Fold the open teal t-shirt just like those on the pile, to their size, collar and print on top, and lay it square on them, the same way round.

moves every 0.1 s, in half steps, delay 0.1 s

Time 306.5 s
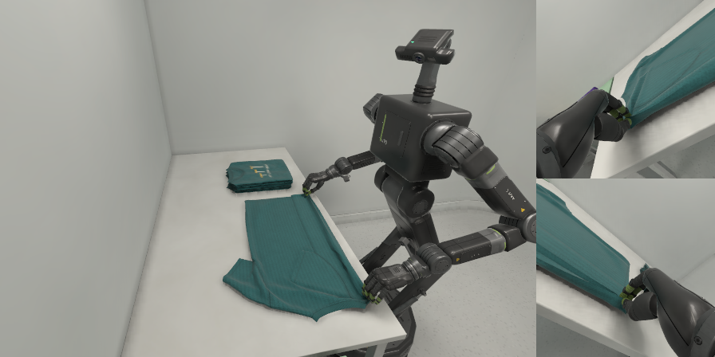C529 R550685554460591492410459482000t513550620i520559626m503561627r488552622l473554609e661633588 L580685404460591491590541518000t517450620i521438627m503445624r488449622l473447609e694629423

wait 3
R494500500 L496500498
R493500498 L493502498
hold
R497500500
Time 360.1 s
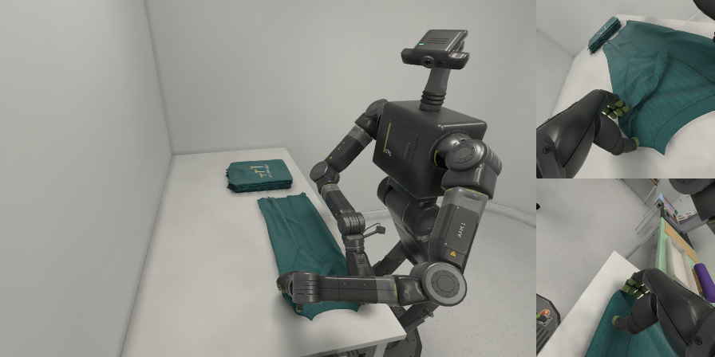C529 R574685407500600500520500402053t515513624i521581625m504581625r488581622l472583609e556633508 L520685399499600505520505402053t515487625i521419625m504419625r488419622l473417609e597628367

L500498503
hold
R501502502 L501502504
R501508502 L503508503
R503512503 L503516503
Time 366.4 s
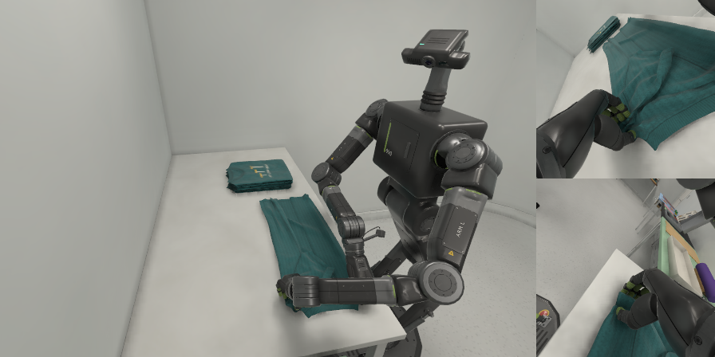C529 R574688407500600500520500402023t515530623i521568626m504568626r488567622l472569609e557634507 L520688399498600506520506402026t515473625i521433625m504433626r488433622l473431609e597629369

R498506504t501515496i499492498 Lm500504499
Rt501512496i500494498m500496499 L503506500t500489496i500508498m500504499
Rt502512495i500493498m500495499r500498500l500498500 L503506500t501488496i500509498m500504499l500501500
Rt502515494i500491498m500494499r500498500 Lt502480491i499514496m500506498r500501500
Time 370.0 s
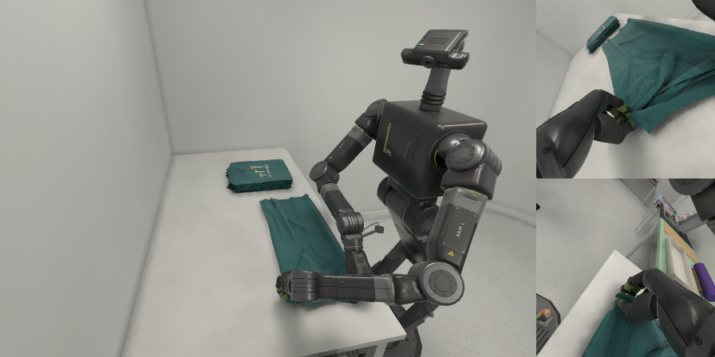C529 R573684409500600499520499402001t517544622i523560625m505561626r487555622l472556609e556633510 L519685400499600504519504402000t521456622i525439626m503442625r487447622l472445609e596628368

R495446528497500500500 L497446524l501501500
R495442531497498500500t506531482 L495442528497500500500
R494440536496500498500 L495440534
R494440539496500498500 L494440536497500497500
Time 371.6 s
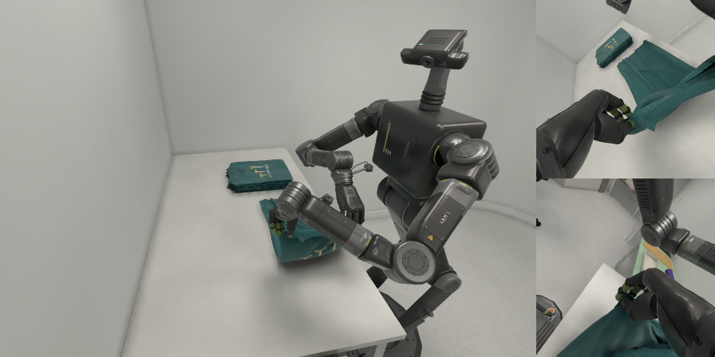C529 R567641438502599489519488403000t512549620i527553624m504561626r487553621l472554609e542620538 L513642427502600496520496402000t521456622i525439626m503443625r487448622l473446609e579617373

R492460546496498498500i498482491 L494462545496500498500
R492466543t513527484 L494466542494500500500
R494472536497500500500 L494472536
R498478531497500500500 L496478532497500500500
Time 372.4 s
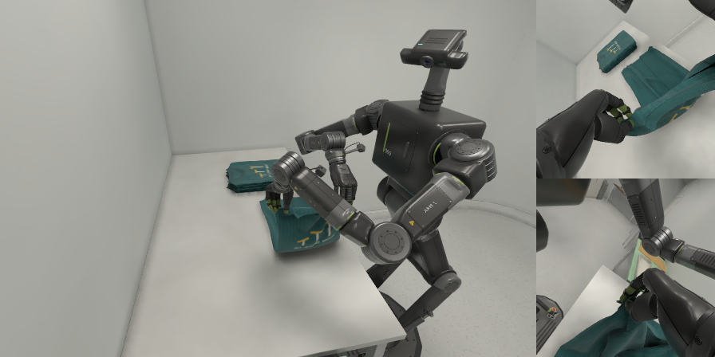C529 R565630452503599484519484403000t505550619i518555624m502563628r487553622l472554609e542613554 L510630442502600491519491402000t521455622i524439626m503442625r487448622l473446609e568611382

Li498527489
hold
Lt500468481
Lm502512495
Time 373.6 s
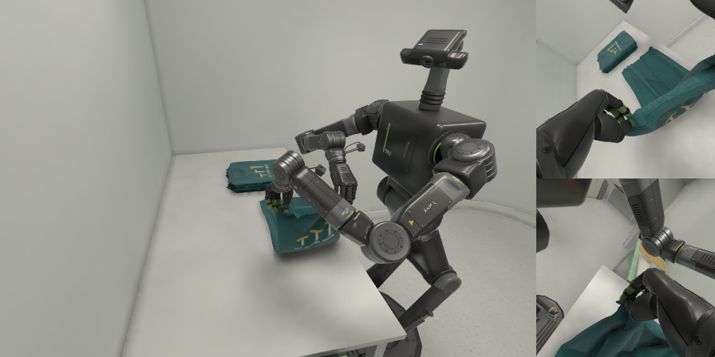C529 R565630452503599484519484403000t505550619i518555624m502563628r487553622l472554609e542613554 L510630442502600492520491402000t521455622i523439627m504443626r487449622l473447609e569612382

Li496527488
hold
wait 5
R502498499 L502498499
R502498496 L503498497 B500499500
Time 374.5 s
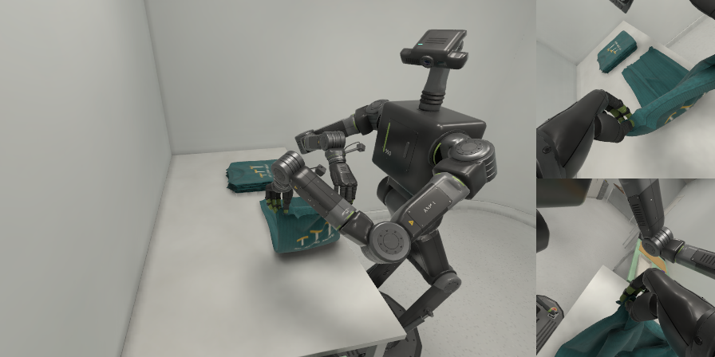C529 R565630452503599484519484403000t505550619i518555624m502563628r487553622l472554609e542613554 L510631442502600492520491402000t521455622i523439627m504443626r487449622l473448609e569612382

R503498495 L505498493 B500497500
R503498492 L503498492 B500496500
R505496490 L503498492 B500495500
R505496488 L505498488 B500493500
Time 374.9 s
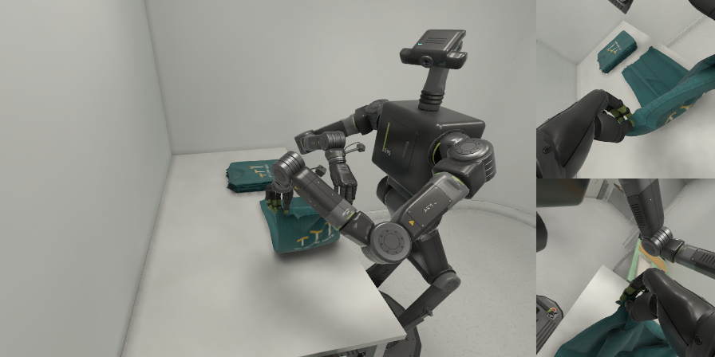C529 R565630452503599484520484403000t505550619i518555624m502563628r487553622l472554609e542614553 L510631442502600492520491402000t521455622i523439627m504443626r487449622l473448609e569612382

R505498485 L505498485 B500492500
R507498483 L507496483 B500491500
R507498481 L507496481 B500490500
R507498478 L507498478 B500489500
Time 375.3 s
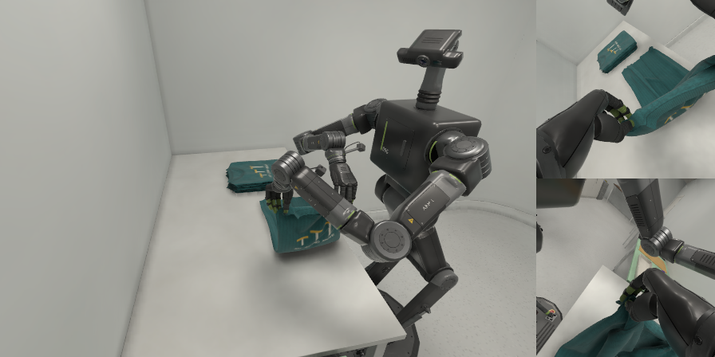C529 R565630452503599484520484403000t505550619i518555624m502563628r487553622l472554609e540614553 L511630442502600492520491402000t521455622i523439627m504443626r487449622l473448609e570612383

R508498475 L506498476 B500488500
R508498475 L506498474 B500487500
R506498474 L508498472 B500487501
R508498472 L508498472 B500486500
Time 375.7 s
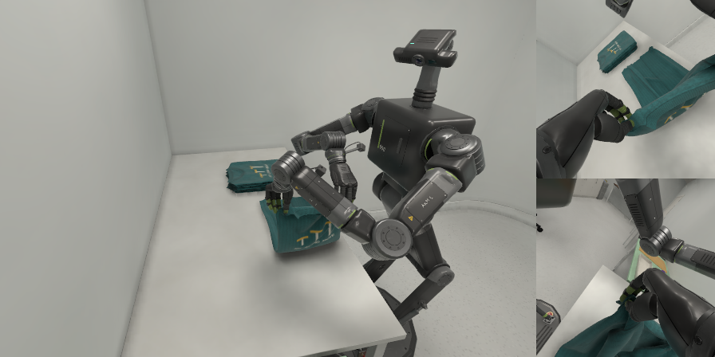C529 R565630452503599485520484403000t505550619i518555624m502563628r487553622l472554609e538615552 L510630441502600492520491402000t521455622i523439627m504443626r487449622l473448609e571612385

R508498469 L509498468 B500485500
R509498468 L509498471 B500485500
R509498468 L509498468 B501484500
R511498467 L508496467 B501483500
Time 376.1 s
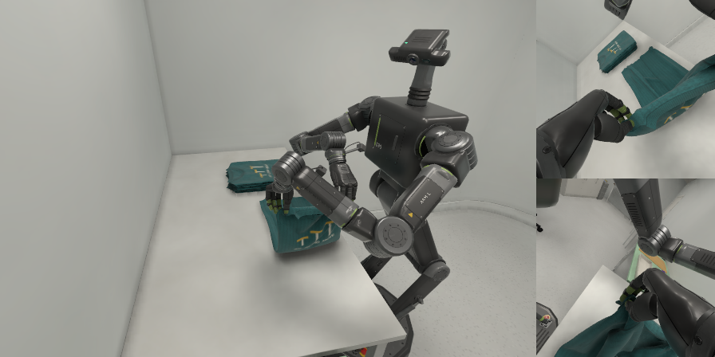C529 R565630451503599485520484403000t505550619i518555624m502563628r487553622l472554609e535615551 L511631441502600492520492402000t521455622i523439627m504443626r487449622l473448609e573612388

R508498467 L508498467 B500483501
R508498467 L509498468 B500483501
R511498467 L513498465 B500483500
R511498467 L510496465 B500483500
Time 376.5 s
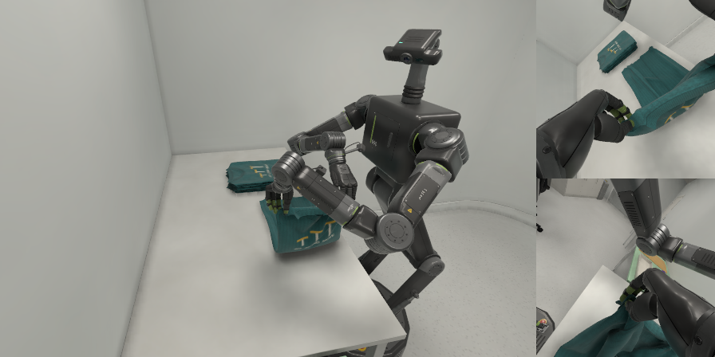C529 R565630451504599485520484403000t505550619i518555624m502563628r487553622l472554609e534615550 L511631441502600492520492402000t521455622i523439627m504443626r487449622l473448609e574612391

R508496467 L508498467 B500483500
R510496465 L508498467 B500483500
R508498467 L508498467 B500483500
R509498468 L509496468 B500484500
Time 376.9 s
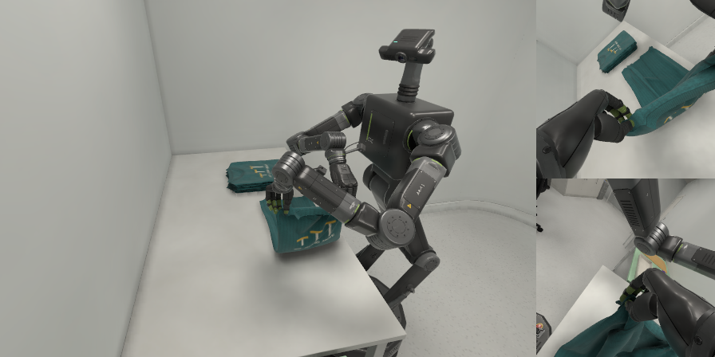C529 R565630451504599485520484403000t505550619i518555624m502563628r487553622l472554609e533615550 L511631441502600492520492402000t521455622i523439627m504443626r487449622l473448609e576611395

R509498468 L509496468 B500484500
R508498469 L508498469 B500485500
R508498472 L508498472 B500485500
R509496474 L508498472 B500486500
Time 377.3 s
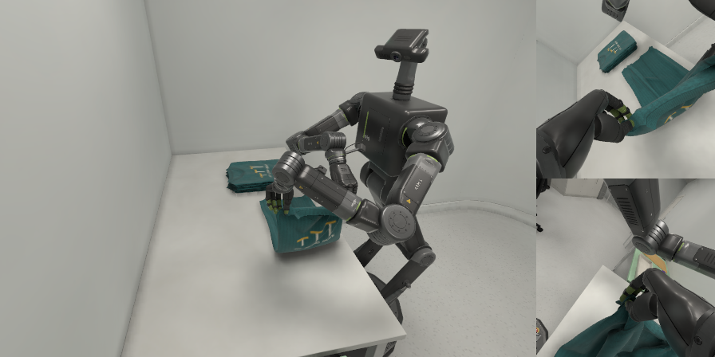C529 R565630451503599485520484403000t505550619i518555624m502563628r487553622l472554609e532615550 L511631441502600492520492402000t521455622i523439627m504443626r487449622l473448609e578610398

R508496475 L509498474 B500486501
R508496475 L508498475 B500487501
R507498478 L506498479 B500488500
R507498481 L506496479 B500490500
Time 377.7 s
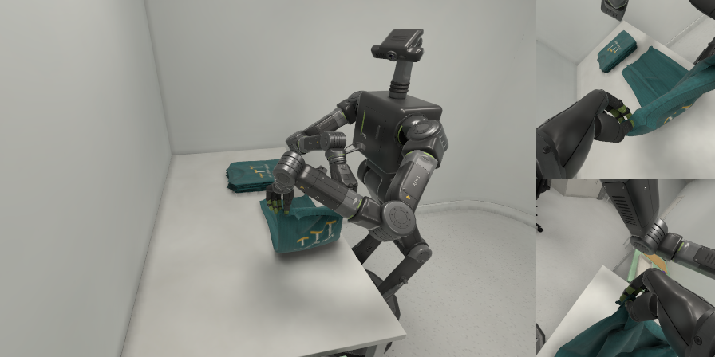C529 R565630451504599485520484403000t505550619i518555624m502563628r487553622l472554609e532614550 L511631441502600492520492402000t521455622i523439627m504443626r487449622l473448609e579610402

R506498482 L506496482 B500491500
R507498483 L507496483 B500491500
R505498488 L505498488 B500492500
R503498492 L505498490 B501494500
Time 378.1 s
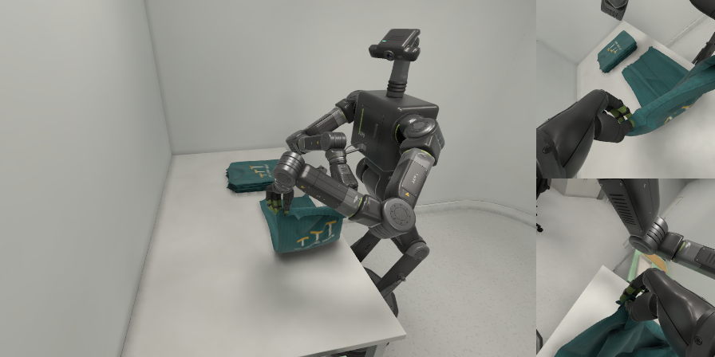C529 R565630451503599485520484403000t505550619i518555624m502563628r487553622l472554609e532613550 L511631440502600492520492402000t521455622i523439627m504443626r487449622l473448609e580609404

R503498492 L503498492 B501495500
R502498493 L503498492 B500496500
R502498496
L503496500 B500499500
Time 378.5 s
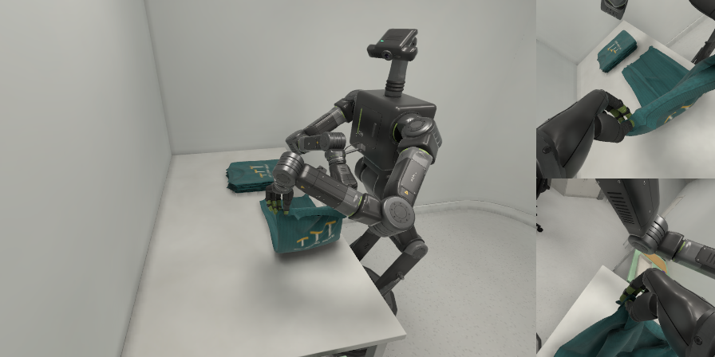C529 R565630451503599485520484403000t505550619i518555624m502563628r487553622l472554609e532613550 L511631440502600492520491402000t521455622i523439627m504443626r487449622l473448609e580609406

hold
R503496503
hold
hold
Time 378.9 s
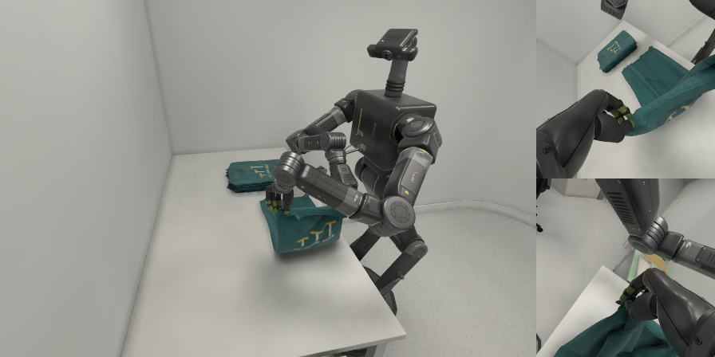C529 R565630451503599484520484403000t505550619i518555624m502563628r487553622l472554609e532613550 L511631440502600492520491402000t521455622i523439627m504443626r487449622l473448609e580609406

hold
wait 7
R501496510e494494505 L499494508
R499494517e488486513 L499492514
R498492523497500500500e484482519 L498490523
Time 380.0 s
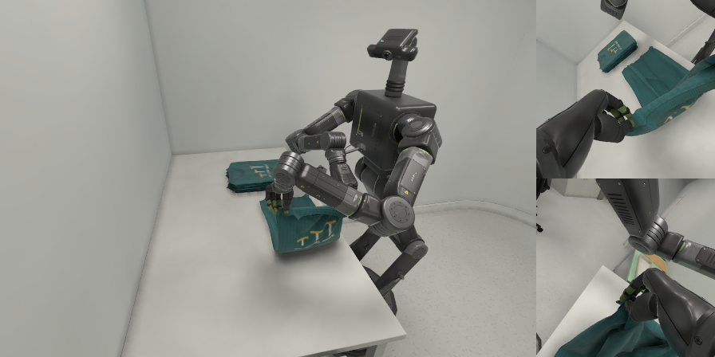C529 R565629452503599485520484403000t505550619i518555624m502563628r487553622l472554609e532613551 L510630441502600492520492402000t521455622i523439627m504443626r487449622l473448609e580609406

R497490527e482484526 L497488527
R496490532497500500500e485492531 L495488531497500500500
R497490537497500500500 L495488534
R496490541497500500500 L494488539
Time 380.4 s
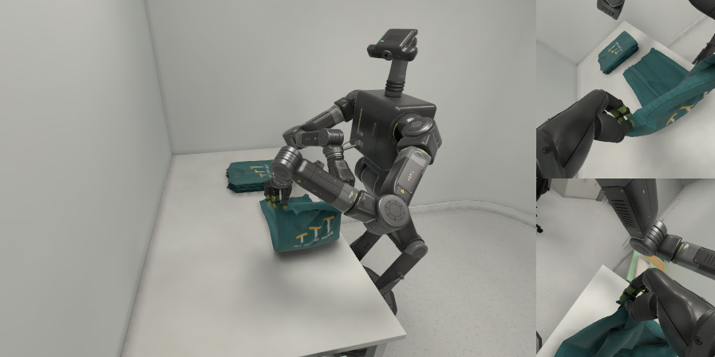C529 R564628458503598482520482404000t505550619i518555624m502563628r487553622l472554609e528610558 L509628447502600491520490402000t521455622i523439627m504443626r487449622l473448609e577609408

R495492546497500500500 L494488545498500501500
R492494552496500498500 L492488549
R492494555496500498500 L490492553
R490496559496500498500 L490496559497500500500
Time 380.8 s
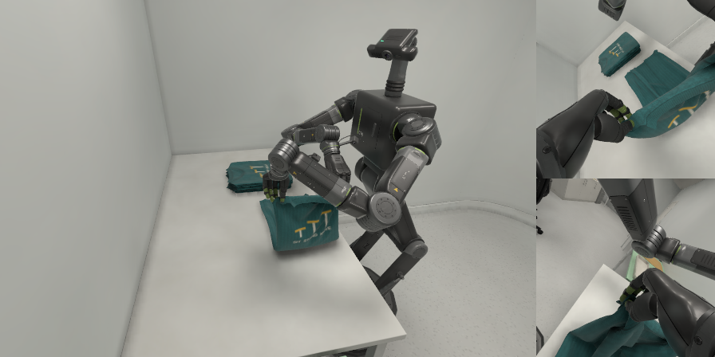C529 R562627466504598480519480404000t505550619i518555624m502563628r487553622l472554609e527611565 L508627454502599490520490403000t521455622i523439627m504443626r487449622l473448609e573609411

R491500563496500501500e506520566 L489500564
R489506564494500500500e512524572 L489504564497500500500
R489510564e513520576 L489508564
R489514564496500498500 L489512564497500500500
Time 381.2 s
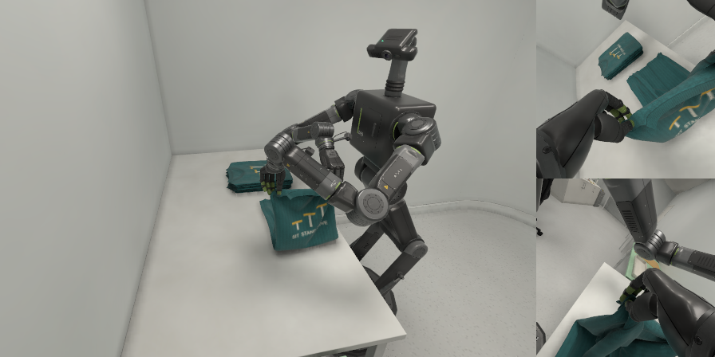C529 R560628478504597477519476405000t505550619i518555624m502563628r487553622l472554609e528615578 L505628466503599488520488403000t521455622i523439627m504443626r487449622l473448609e568609417

R490516562 L488516563497500500500
R488524560496500498500 L490524559
R490530556496498498500 L490528556497500500500
R493536553494500500500 L492534552
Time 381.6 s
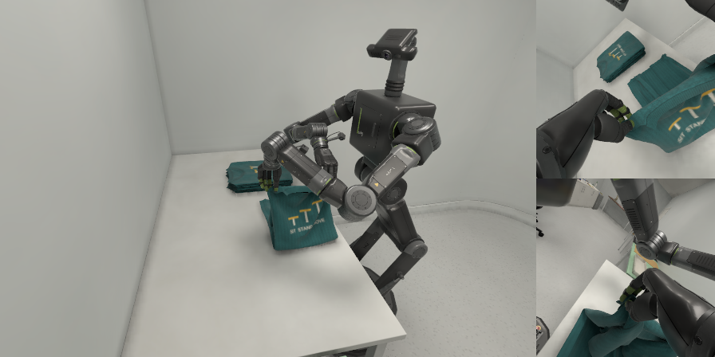C529 R557633491506596473519473406000t505550619i518555624m502563628r487553622l472554609e533618598 L502633480503599486520486403000t521455622i523439627m504443626r487449622l473448609e562612425

R492538549 L492538549497500500500
R492542549497500500500 L494540548
R492542546496498498500 L494540548498500501500
R492542549496500498500 L494540548498500501500
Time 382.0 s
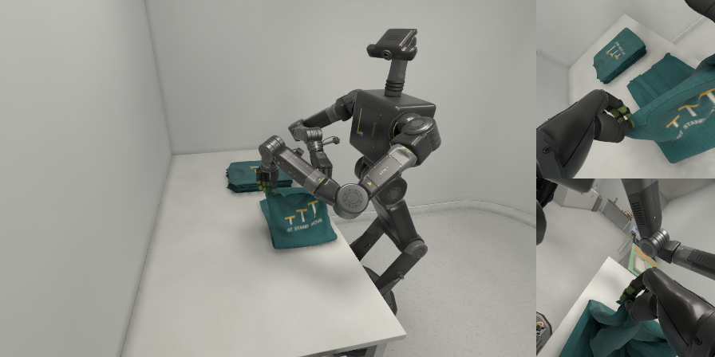C529 R555640499506596471519470406000t505550619i518555624m502563628r487553622l472554609e538619609 L501640488504599485520484403000t521455622i523439627m504444626r487449622l473448609e560614430

R492540549496500498500 L492540546497500500500
R492540549494500500500 L492540546497500500500
R492542546 L494542548
R492542546497500500500 L492540546498500501500
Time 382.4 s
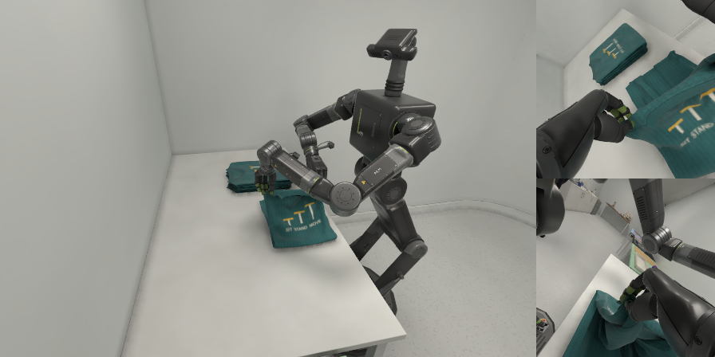C529 R553648509507594467519467408000t505550619i518555624m502563628r487553622l472554609e546617622 L499649498504598483520482404000t521455622i523439627m504444626r487449622l473448609e558617437

R492542546497500500500 L492540546
R492542546496500498500 L492540546498500501500
R492542543496500498500 L494542545497500500500
R492544543494500500500 L494542545497500500500
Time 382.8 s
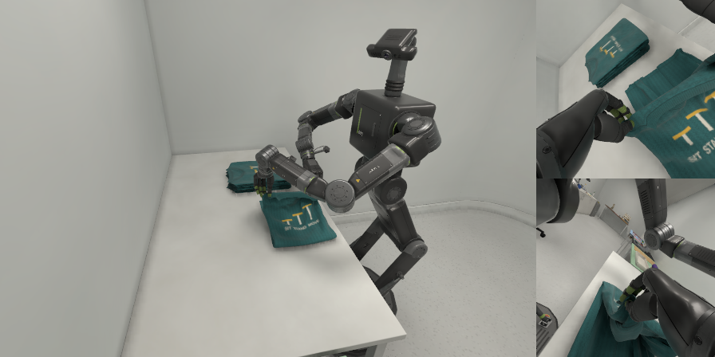C529 R552657519507593465519464408000t505550619i518555624m502563628r487553622l472554609e553614632 L497657507504598482519481404000t521455622i523439627m504444626r487449622l473448609e557619445

R492544543 L492542543
R492542543497500500500 L494542542498500501500
R492542543497500500500 L493542541498500501500
R493542541497500500500 L494540539
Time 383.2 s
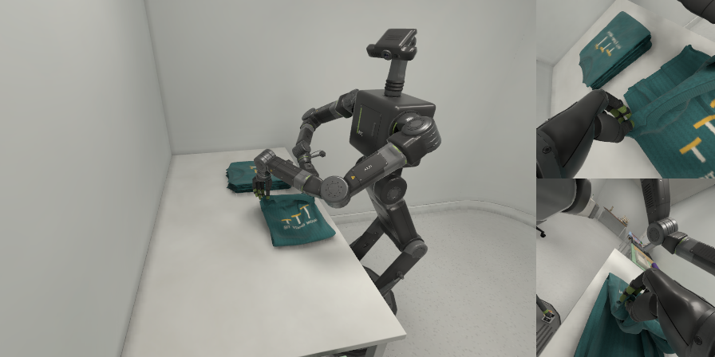C529 R550666528508592462518461410000t505550619i518555624m502563628r487553622l472554609e559612638 L495666516504598480519479404000t521455622i523439627m504444626r487449622l473448609e555621454

R494538536497500500500 L496536538498500501500e490496538
R495534534 L496532535498500501500e485484529
R496532532498500501500 L495530531e482480526
R496528530498500501500 L495526528500500500500e487482527
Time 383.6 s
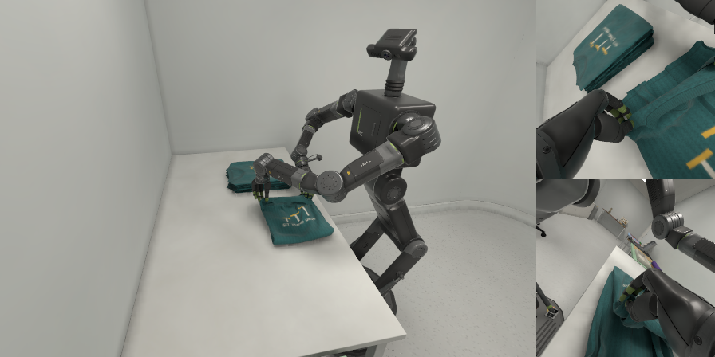C529 R548674535508591460518460410000t505550619i518555624m502563628r487553622l472554609e565612641 L494674524504598479519478404000t521455622i523439627m504444626r487449622l473448609e554620461

R498524525 L495524525e488484529
R497520521499500498500 L498520523e490486525
R496518520 L497516518498500501500e492488525
R497514515 L499512514e494490521
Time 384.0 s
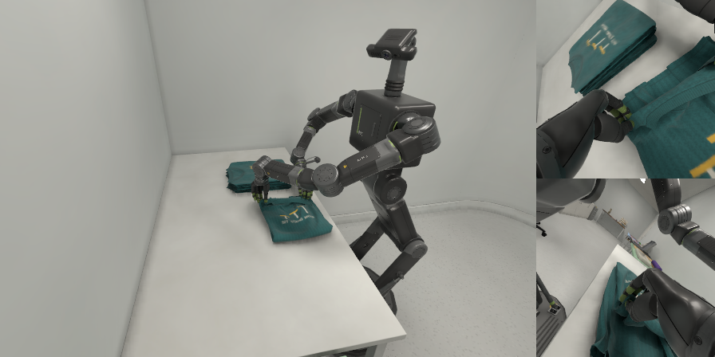C529 R547679540508591459518458411000t505550619i518555624m502563628r487553622l472554609e568613642 L493679529505597478519478404000t521456622i523439627m504444626r487449622l473448609e551616467

R499510511498500501500 L499510511e496492520
R501506507 L501504507
hold
hold
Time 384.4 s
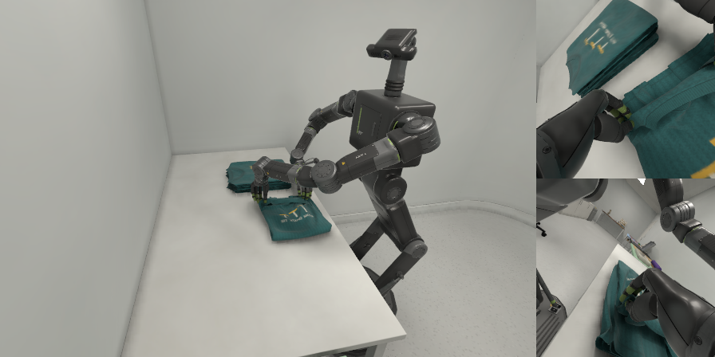C529 R546681543508590458518457411000t505550619i518555624m502563628r487554622l472554609e570613643 L492681532504597478519477405000t521456622i523439627m504444626r487449622l473448609e550615470

hold
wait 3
R501498502506500500500 L500500506503500500500
R500500503510500502500 L498502513507500502500e497496508
R501500504511498504500 L497502518510500502500e497494508
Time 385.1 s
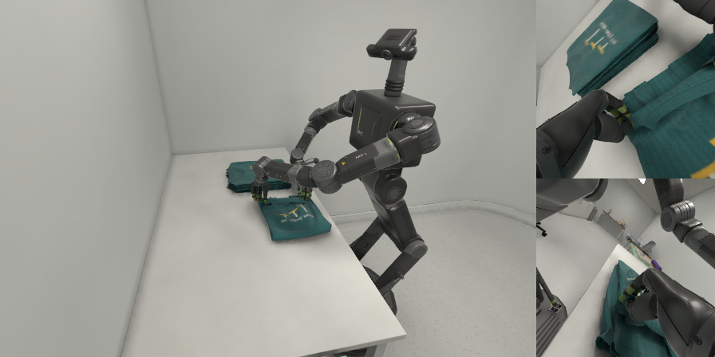C529 R546681543508591459518458411000t505550619i518555624m502563628r487554622l472554609e569613643 L492681532504597478519478404000t521456622i523439627m504444626r487449622l473448609e550615471

R501500504513498502500 L496500517510498502500e498494507
R500500506513500502500 L497500515508498501500e498496510
R501500504513500502500t515527485 L499500514508500501500t500467480i496526488e499498508
R501500502513500502500t513518491i502487494m502486493r500500499l500502500 L499498508510500502500t498476487i496521491m500509495r500498500l500497500e500500497
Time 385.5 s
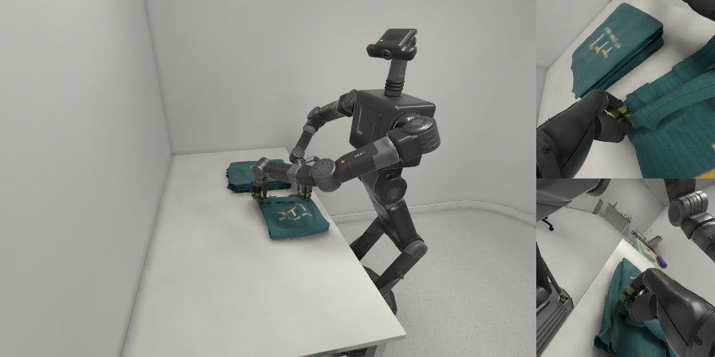C529 R546682544507594467519466408000t505550619i518555624m502563628r487554622l472554609e567611643 L491682536504599484520484403000t521455622i523439627m504443626r487449622l473448609e550614472

R503496497515500503500t511500501i502496499m502491496r500503499l500505500 L501496502510500502500t496494497i497511496m500503498r500495500l500494500
R503496495517500504500t510482505i502508501m502500498r501508499l500511500 L503496497511500504500t495512502i500499499m500494500r501492499l500489500e500502479
R503496495517500504500t509485505i500505501m501495497r501505500l500505500 L505498496510500502500t495509502i501503499m501498500r500494500l500494500
R503496497515500503500t509480504i500511501m501501498r500508500l500507500 L505496496510500502500t495513501i501497499m500493500r500491500l500492500
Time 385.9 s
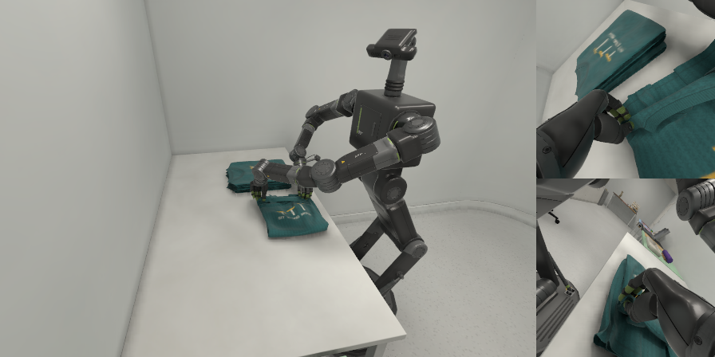C529 R546682545505597476520476405000t508545621i521555624m503563627r487557621l472559609e565609642 L491682537503600491520490403004t519459623i520440626m504442625r488445621l473441609e550614470

R503496497515500503500t505489502i500506501m500500499r500503500l500502500e481492493 L505496496510500502500t497508501i500499500m500498500r500496500l500498500e501502480
R505494496517500504500t501492500i499509500m500507499r500507500l500507500 L504494499511500504500t500508500i500493500m500494500r500492500l500493500
R500494494517500504500t498500500i500501500m500503500r500502500l500503500 L503494497510500502500t501501500i500497500m500498500r500497500l500498500e499498480
R502494493515500503500t498497500i500505500m500507501r500507500l500507500 L509496498510498502500t501505500i500493500m500493500r500493500l500493500
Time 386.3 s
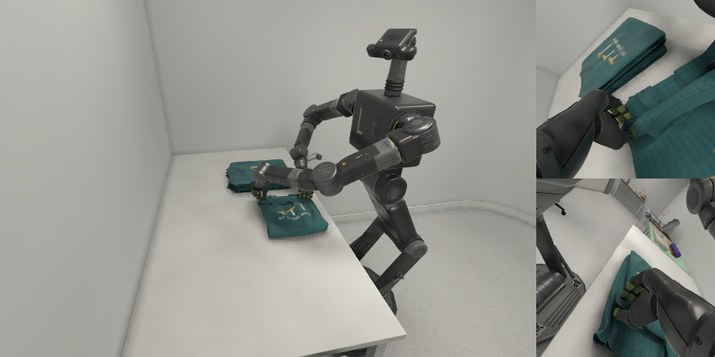C529 R546682545503599487520487403024t517526625i521566626m504564625r488564621l472566609e561608641 L491682537500600497520497402020t514472625i521437625m504436625r488437621l473435609e550615466

R502496493513500502500t499499500i500501500m500503501r500503500l500503500 L510496497507498502500t500501500i500498500m500498500r500498500l500498500e502500477
R502494493511500504500t499494499i500507500m500507500r500508500l501508500 L513496497507498502500t500506500i500493500m500494500r500493500l500493500e503502479
R501496492511500504500t500499500i500501500m500501500r500501500l501501500 L510494497508498501500t500502500i500498500m500499500r500498500l500498500
R501496492513500502500t500495500i500505500m500505500r500505500l500505500 L512496495508498501500t500507500i500494500m500494500r500494500l500493500
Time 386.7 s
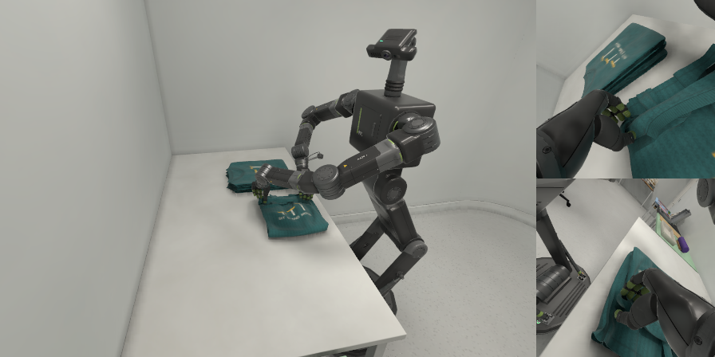C529 R546681544500600497520497402034t515522624i521572626m504571625r487572621l472574610e558609639 L493681537499600503521503402032t515476624i521430625m504430625r488429622l472427609e551615460

R501494492513500502500t500498500i500502500m500502500r500502500l500502500 L513496497507498502500t500502500i500499500m500498500r500499500l500498500
R501494492513498502500t500493500i500507500m500507500r500507500l500507500 L513496497507498502500t500507500i500494500m500493500r500494500l500494500
R502494490511498504500t500499500i500501500m500501500r500501500l500501500 L513496497507498502500t500502500i500498500m500498500r500498500l500499500
R503496492511500504500t500494500i500505500m500506500r500505500l500505500 L510496497507498502500t500506500i500493500m500494500r500493500l500494500
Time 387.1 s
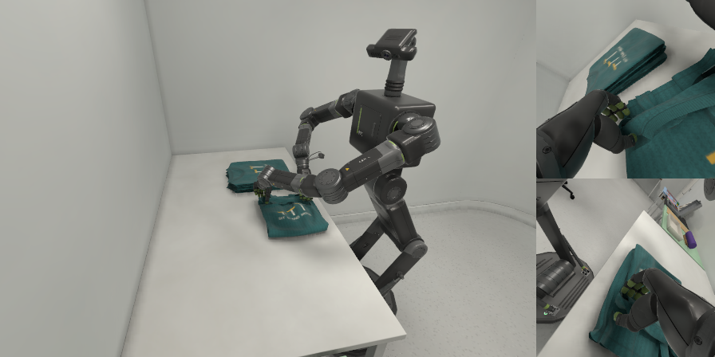C529 R546680543499600505520505402041t515519625i521575626m504575625r487576621l473578610e556611636 L494681537498600508522508403040t515480624i521426625m504426626r488426622l472423609e552617457

R500496494510502502500t500498500i500501500m500501500r500501500l500501500 L510496499506498500500t500501500i500498500m500499500r500498500l500498500
R498498507508500501500t500496500i500504500m500504500r500504500l500504499 L507496508504498499500t500504500i500496500m500496500r500496500l500496500
R496498520t500499500i500501500m500501500r500502500l500501499 L502498517503496500500t501502500i500499500m500499500r500499500l500499500
R495500528t500498500i500502500m500502500l500502500 L498500525501494502500
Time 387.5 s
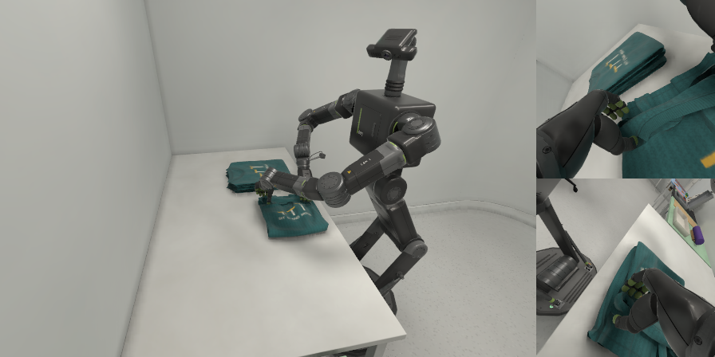C529 R545680543498599512520512403049t515515625i521579626m504579625r487579621l472581609e554612634 L496680537498599512524512404048t514484625i521421625m504422626r488421622l472419609e554618455

R492502531t500499500i500501500m500501500 L498502528t500499500i500501500m500501500r500501500l500501500
R494502529i500500499m501500500 L499500527500496500500t500499500
R494502529t500501500i500499500m500499500r500499500l500499500 L497500524500494500500t500498500i500502500m500502500r500502500l500502500
R494500526 L498500525500494500500t500495500i500502500r500506500l500506500
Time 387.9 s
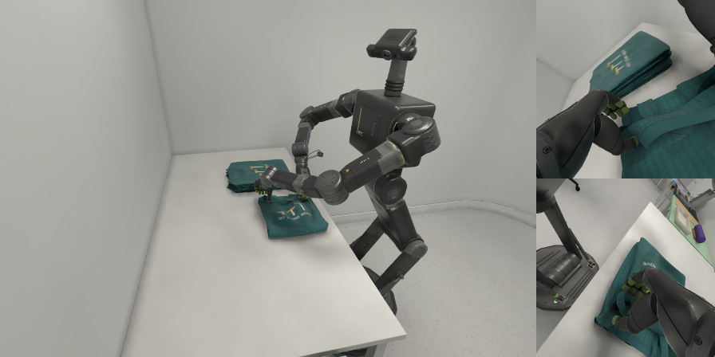C529 R544681549498599512521512403052t515513625i521580625m504580625r487581621l472583609e556609638 L495681543497599512527512404050t515485625i521421625m504421626r488420622l472419609e553618459

R494502529r500498500l500498500 L498502525498494501500t500498500i500502500m500502500r500502500l500501500
R493502532i500499500m500499500r500499500l500499500 L498500528500494500500t500495499i500503499m500502499r500506500l500505500
R493502535r500498500l500498500 L495500528500494500500t500499500i500502500m500502500r500499500l501500500
R492502536t500505500i500497500m500499500r500495500l500494500 L496500530501494502500t500497500i500502500m500501500r500504500l500504500
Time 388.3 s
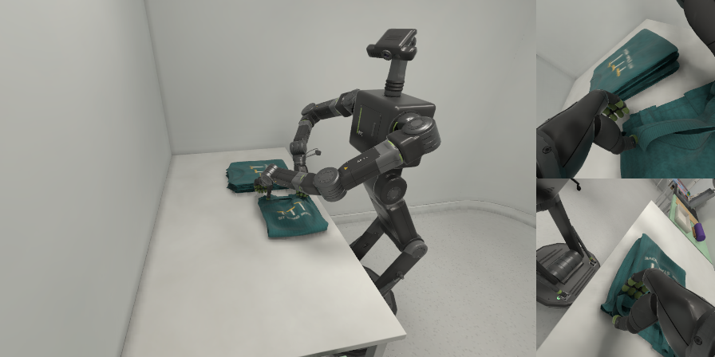C529 R542681555498599512521512403050t515514625i521579626m504579625r487579621l472581609e559605641 L494682548497599511531512406044t515482624i521424625m504423625r488425622l472422610e553618464

R493502538t500502500i500498500m500498500r500499500l500499500 L496502530501494502500t499500500m500502500r500499500l500499500
R493502538t500505500i500497500r500496500l500496500 L495502528500494500500t500496500i500502500r500504500l500504500
R493498535t500499500i500501500r500502500l500502500 L495498528500494500500t500501500i500501500m500501500r500498500l500498500
R495486528498502501500i500501500 L501486523498494501500t500501500e492484518
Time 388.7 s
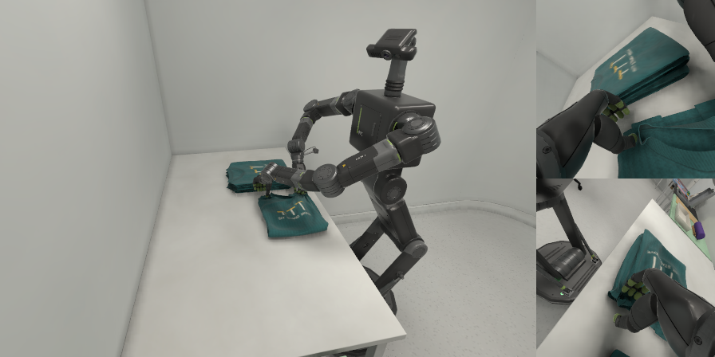C529 R540682564498599512521512403044t515518625i521576626m504577625r487575622l472577609e563600646 L493682555497599512535512407038t515479624i521426625m504426625r488428622l472426610e552618472

R496474520497504500500i500501500 L507472518497494500500i500499500
R499464514494506500500 L509462513494494500500
R498462510494506500500m500501500l500501500 L511462509496494498500t500501500m500499500
R500460500494510500500 L513460497496496498500
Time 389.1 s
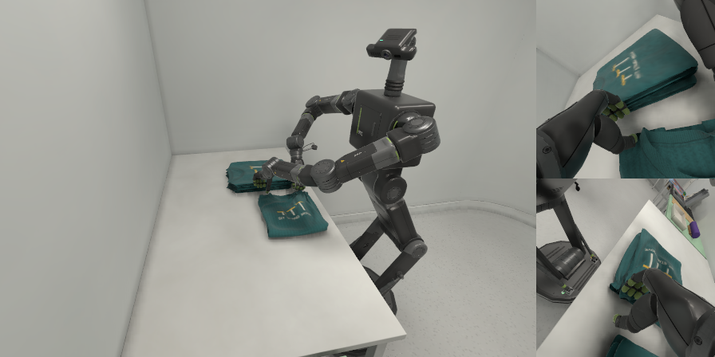C529 R539678568498599510518510402046t515516625i521577626m504577625r487578622l472579609e565596648 L493678559496599509539510408040t515480624i521426625m504426625r488425622l472423610e550615472

R502460487496516498500t500499500i500501500r500501500l500501500 L516460481496498498500t500501500i500499500r500499500l500499500
R504458480494520500500 L515458471496498498500t500501500
R504458480494520500500m500501500r500501500l500501500 L516456470t500502500i500499500m500499500r500499500l500499500
R504458480494520500500i500501500r500501500 L516456470497498497500t500501500i500499500r500499500
